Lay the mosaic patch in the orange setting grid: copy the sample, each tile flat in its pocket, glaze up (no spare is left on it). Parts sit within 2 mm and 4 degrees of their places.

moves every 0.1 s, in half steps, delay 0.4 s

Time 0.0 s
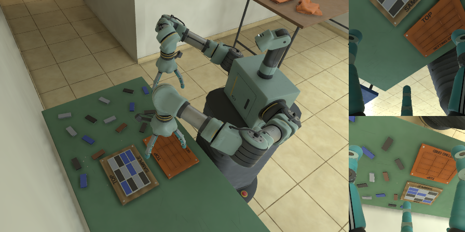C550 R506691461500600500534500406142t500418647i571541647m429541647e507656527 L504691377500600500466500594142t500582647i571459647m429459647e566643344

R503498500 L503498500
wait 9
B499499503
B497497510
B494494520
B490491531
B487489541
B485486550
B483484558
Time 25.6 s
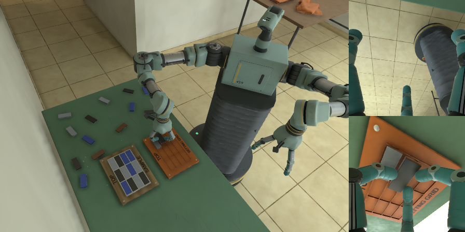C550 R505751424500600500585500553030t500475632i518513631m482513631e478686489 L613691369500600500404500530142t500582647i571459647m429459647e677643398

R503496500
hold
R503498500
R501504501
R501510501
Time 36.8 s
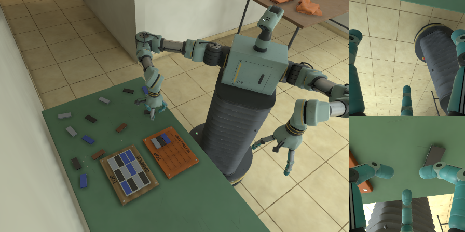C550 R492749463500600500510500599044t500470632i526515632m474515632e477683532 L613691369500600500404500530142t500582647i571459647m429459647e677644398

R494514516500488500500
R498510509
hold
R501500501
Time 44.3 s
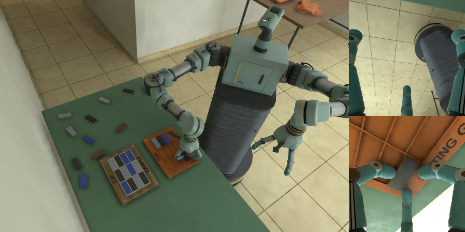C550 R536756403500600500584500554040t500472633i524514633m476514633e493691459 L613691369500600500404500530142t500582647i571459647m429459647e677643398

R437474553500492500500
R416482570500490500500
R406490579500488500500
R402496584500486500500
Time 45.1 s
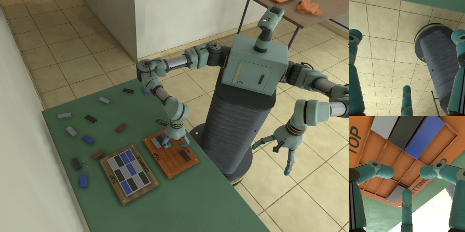C550 R518748417500600500580500561044t500470633i526515633m474515633e483686475 L613691369500600500404500530142t500582647i571459647m429459647e677643398

R400496583501488501500
R399496584500488500500
R400498583500488500500
R402498584499486501500
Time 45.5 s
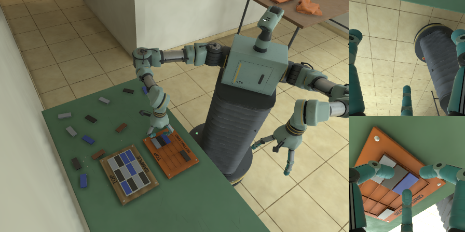C550 R498749432501600500574500568044t500470633i526515633m474515633e477684496 L613691369500600500404500530142t500582647i571459647m429459647e677644398

R402496584500486503500
R400496585501486501500
R400496583501486501500
R400498583500486500500
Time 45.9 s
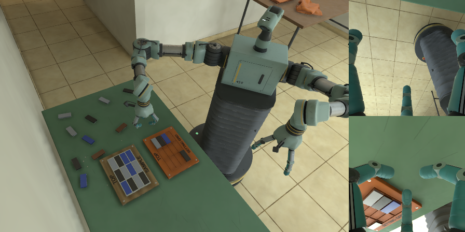C550 R479749447501600500568499573044t500470633i526515633m474515633e475684515 L613691369500600500404500530142t500582647i571459647m429459647e677644398

R400496583499486501500
R402496584499486501500
R402496584500486503500
R400496583501486501500
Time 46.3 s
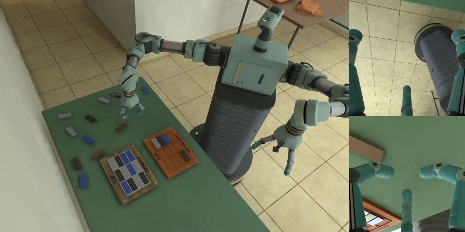C550 R460749462501600500561499579044t500470633i526515633m474515633e477683529 L613691369500600500404500530142t500582647i571459647m429459647e677644398

R401498581501488501500
R412504575501488501500
R426512563500490503500
R446518546499492501500
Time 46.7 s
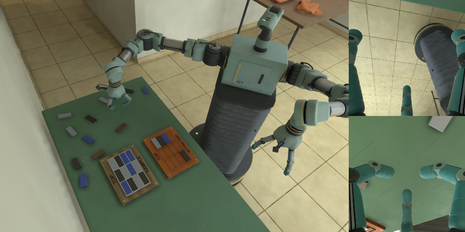C550 R441749477500600500554500584044t500470633i526515633m474515633e478683536 L613691369500600500404500530142t500582647i571459647m429459647e677644398

R464520532
R481516518501496501500
R495510509501498501500
R500504503
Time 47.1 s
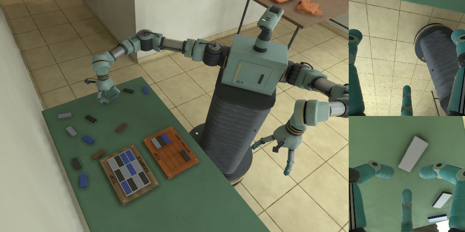C550 R424750490501600500548500588044t500470633i526515633m474515633e478683535 L613691369500600500404500530142t500582647i571459647m429459647e677644398

hold
hold
hold
hold
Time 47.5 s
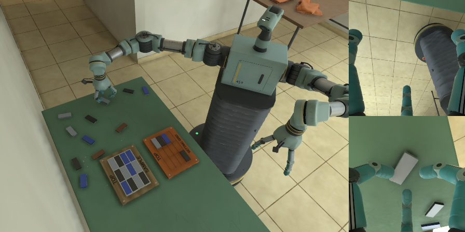C550 R420754493501600500546499589044t500470633i526515633m474515633e478684533 L613691369500600500404500530142t500582647i571459647m429459647e677644398

hold
R504496498
hold
hold
R504496501
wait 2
R503510503
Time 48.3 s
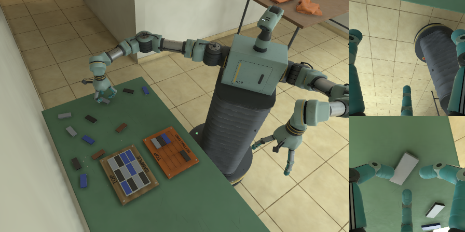C550 R420754492500600500546500589044t500470633i526515633m474515633e478684533 L613691369500600500404500530142t500582647i571459647m429459647e677644398

R504524501
R504528501
R503522500t500506500i496498500m504498500
R501508501m505497500
Rt500506500i496497500
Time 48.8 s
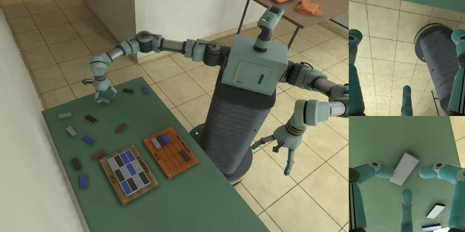C550 R421755493500600500546500589044t500470633i526515633m474515633e478684533 L613691369500600500404500530142t500582647i571459647m429459647e677644398

R503494503t500499500i496497500m505497500
Ri496497500
Rt500500499i498499499m502498499
Rt500504498i497498498m503498498
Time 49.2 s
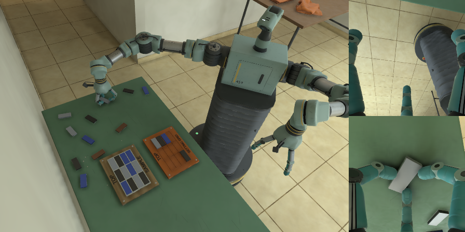C550 R421759492500600500546500589037t500475633i523514633m477514633e477685532 L613691369500600500404500530142t500582647i571459647m429459647e677644398

Rt500504498
Rt500505498i497498498m503498498
hold
hold
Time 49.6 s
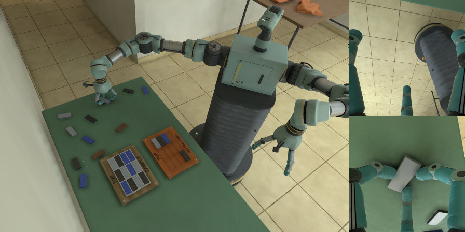C550 R421759492500600500546500589033t500473633i520512633m480512633e477685532 L613691369500600500404500530142t500582647i571459647m429459647e677644398

R501488501
R504480501
R507468498
R515460492500502500500
R537454477500506500500
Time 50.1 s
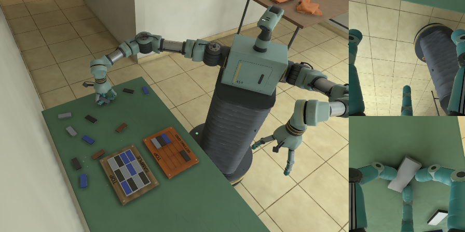C550 R421759492500600500546500589030t500475633i519512632m482512632e477685532 L613691369500600500404500530142t500582647i571459647m429459647e677644398

R560454460500508500500
R583464443500512500500i500497499m501496499
R596478430500512500500
R605490427500514500500
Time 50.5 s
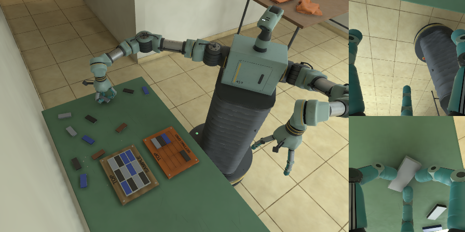C550 R422755492500600500546500589030t500475632i518513632m482512632e478684533 L613691369500600500404500530142t500582647i571459647m429459647e677644398

R606496426500514500500
R607496424499516499500
R606496423499516499500
R606496426499516499500
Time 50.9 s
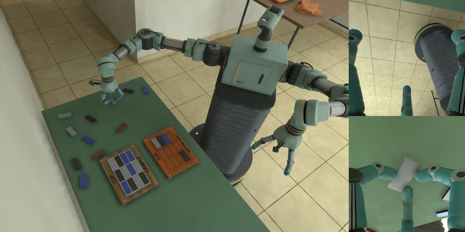C550 R435749482500600500552500585030t500475633i518512631m482512632e479682538 L613691369500600500404500530142t500582647i571459647m429459647e677644398

R606498426500514500500
R606498426500514500500
R607496424500514497500
R606496426500514497500e488506420
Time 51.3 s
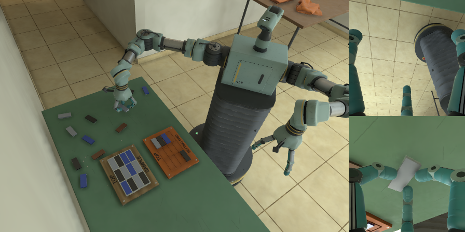C550 R454748468500600500560500580030t500475633i518512631m482512632e478683535 L613691369500600500404500530142t500582647i571459647m429459647e677644398

R606496426499514499500e492504413
R605496424500516500500
R606496426500516500500
R606496426500516500500
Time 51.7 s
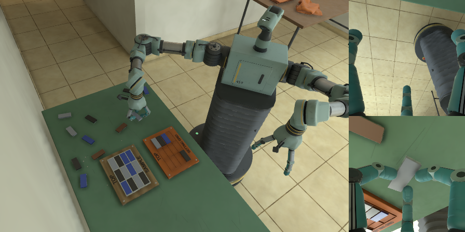C550 R474749455500600500567500574030t500475633i518512631m482512632e476684525 L613691369500600500404500530142t500582647i571459647m429459647e677644398

R606498426500514500500
R606498426499514499500
R605498427499514499500
R594500433499512499500
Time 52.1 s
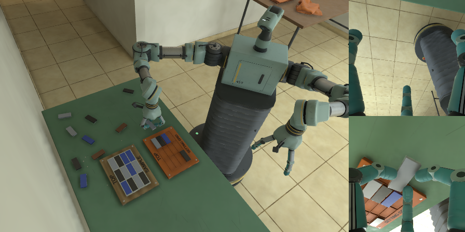C550 R493748440500600500574500567030t500475633i518512631m482512632e475686508 L613691369500600500404500530142t500582647i571459647m429459647e677644398

R582504444500512500500i501497500m500496499
R563508457
R545510470500506500500
R526510483
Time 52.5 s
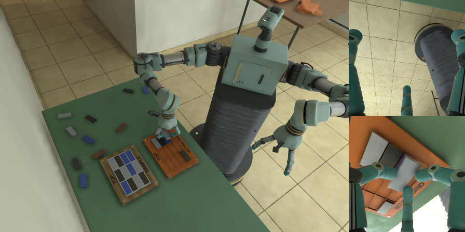C550 R510749428500600500579500561030t500475633i518512631m482512632e479689488 L613691369500600500404500530142t500582647i571459647m429459647e677643398

R514508493
hold
hold
hold
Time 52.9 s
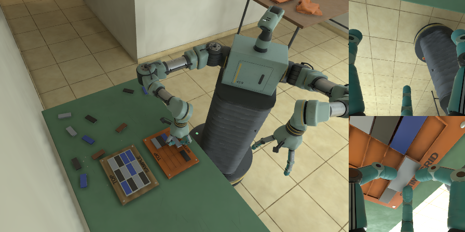C550 R525750418500600500583500555030t500475633i519512632m482512632e484691475 L613691369500600500404500530142t500582647i571459647m429459647e677643398

hold
hold
R500498503
hold
hold
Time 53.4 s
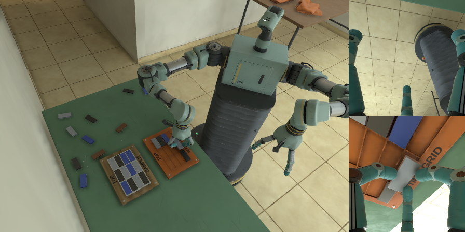C550 R527752417500600500584499555030t500475633i519512632m482512632e485692473 L613691369500600500404500530142t500582647i571459647m429459647e677643398

hold
R501508501499502501500
R501518501
R503520500
R503512500t500503498m499498499
R501506501t500501500i500499500m500499500
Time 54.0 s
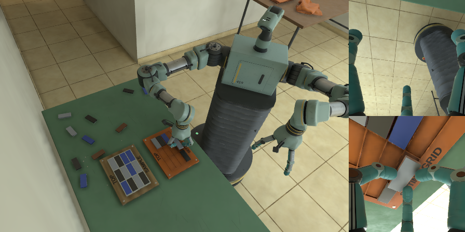C550 R527752417500600500584499555030t500475633i519512632m482512632e485692473 L613691369500600500404500530142t500582647i571459647m429459647e677643398

R501502501t500499500i501500500m499500500
R501500501t500498500i502501500m498501500
Rt500497500i503502500m497502500
Rt500497500i503502500m497502500
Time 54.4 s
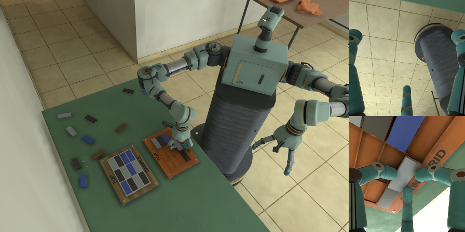C550 R527755417500600500584500554030t500474633i519512632m482512632e485694473 L613691369500600500404500530142t500582647i571459647m429459647e677643398

Rt500499500i503501500m496502500
Rm497501500
hold
Rt500501500
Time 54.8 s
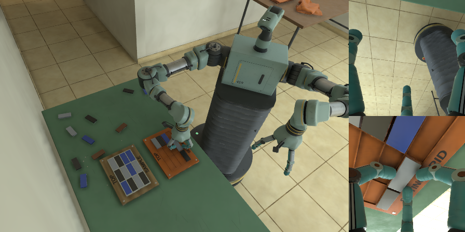C550 R527756417500600500584500554034t500472633i520513632m480513632e485695473 L613691369500600500404500530142t500582647i571459647m429459647e677643398

R501496501t500498500i503501501m497501501
R501490501
R500482503
R498472511m499500500
R493468523
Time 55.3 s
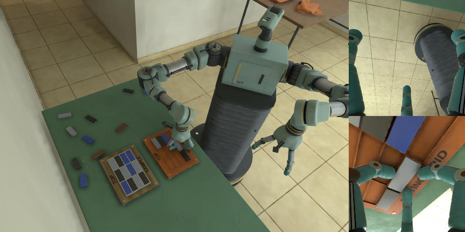C550 R527756417500600500584500554039t500471633i523514632m476515632e485695473 L613691369500600500404500530142t500582647i571459647m429459647e677643398

R481468545500502500500
R472472568501504499500
R460480590500506500500
R455488605500506500500
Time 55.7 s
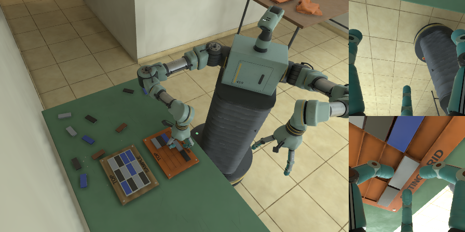C550 R526753418500600500584500554044t500469633i526515633m474515633e485694474 L613691369500600500404500530142t500582647i571459647m429459647e677643398

R453494611500506500500
R453498611501506499500
R453498611
R453498611501506501500
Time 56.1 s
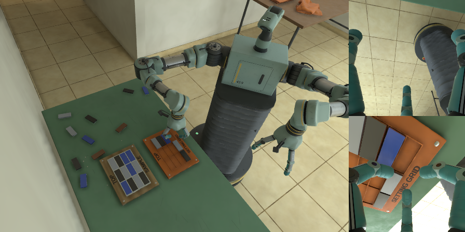C550 R520749430500600499586500552044t500469633i526515633m474515633e480690485 L613691369500600500404500530142t500582647i571459647m429459647e677643398

R453496611501506501500
R453496611501506501500
R453496611500506500500
R453498611500506500500
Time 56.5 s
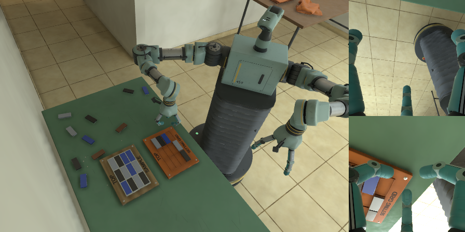C550 R511749451501600500587500549044t500469633i526515633m474515633e475688509 L613691369500600500404500530142t500582647i571459647m429459647e677644398

R453498611500506500500e546472623
R453498611e554474617
R453496611500506500500e562476614
R453496611500506500500e566472601
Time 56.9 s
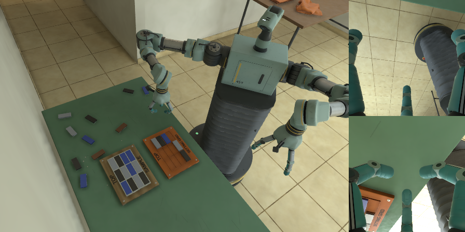C550 R502749468500600500589500546044t500469633i526515633m474515633e478683534 L613691369500600500404500530142t500582647i571459647m429459647e677644398

R453498611501506501500e566472591
R453500608501506501500e566474580
R458506599e559480566
R465512584500504500500
